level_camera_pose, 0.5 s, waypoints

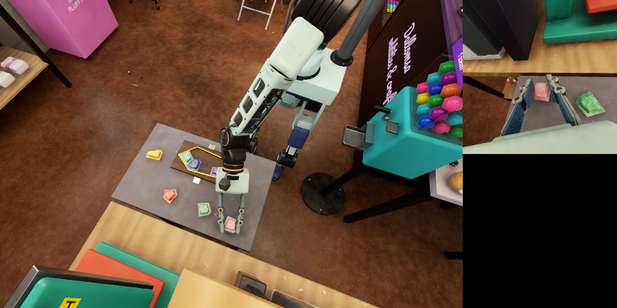R 13 700 93, -3 63 -77, -100 0 4, 34. Base. Camera 745, 2 90 44, 100 -2 0
R503675273497563423400500504034 B500500500

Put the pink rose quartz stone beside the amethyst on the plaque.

R499666287471563428407500538028
